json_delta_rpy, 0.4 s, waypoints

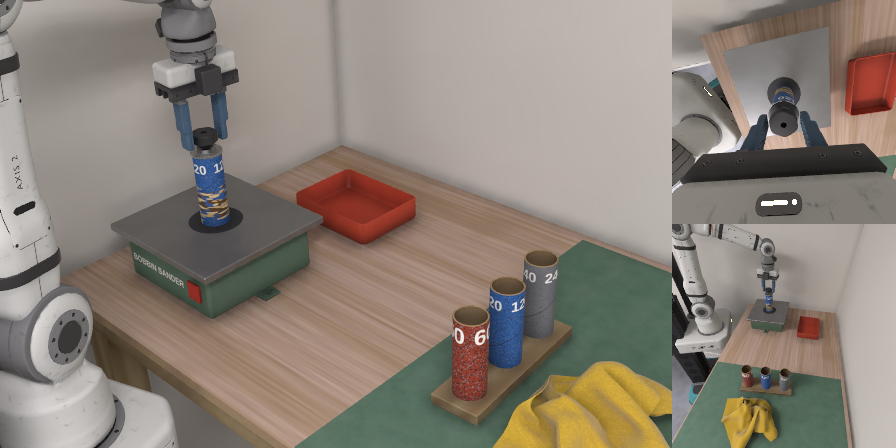R 443 -1 231, 0 0 -100, 91 -41 0, 46. Camera -553 -755 773, 76 42 -50, 45 -89 -6

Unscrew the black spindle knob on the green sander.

{"arm": {"position": {"x": -0.1, "y": 0.7, "z": -0.5}, "rotation": {"roll": 0.0, "pitch": 0.2, "yaw": -50.4}}}
